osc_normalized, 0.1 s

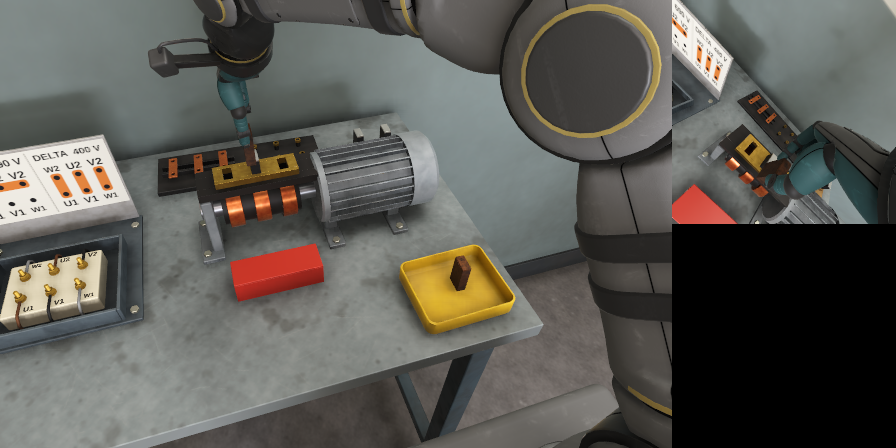R 549 208 1011, -18 1 -98, 98 -2 -18, 11, tips 13 22 104, 12 56 105, 5 37 54. Base. Camera 42 239 1356, 66 -20 -72, -30 -95 -1

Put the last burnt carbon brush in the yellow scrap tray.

[-0.089, -0.102, -0.046, -0.002, 0.012, -0.006, 1.00, 0.000, 0.000, 0.000, 0.000, 0.000, 0.000, 0.000, 0.000, 0.000, 0.000, 0.000, 0.000]
